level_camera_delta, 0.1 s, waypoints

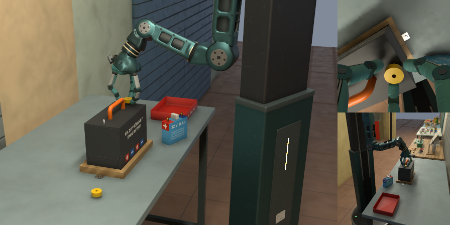R -140 488 1461, 0 100 0, 98 0 20, 36, tips 0 -26 152, 22 13 153, -23 13 152. Base. Camera 1450, 0 35 94, 100 0 0

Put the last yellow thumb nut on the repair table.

R500500500500500500499i500500500m500499500 B500500500
